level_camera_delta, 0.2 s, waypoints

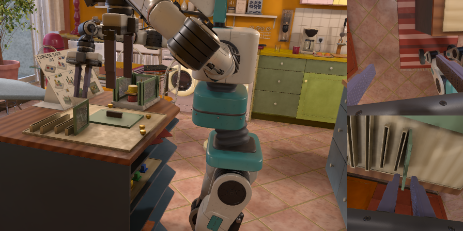R -346 338 1207, -6 94 -34, 98 0 -17, 23. L -134 185 846, 0 100 0, 16 0 99, 128. Base. Camera 1356, 2 32 95, 100 -5 0

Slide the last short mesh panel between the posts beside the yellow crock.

R500501501500500500500 L500500500 B500500500
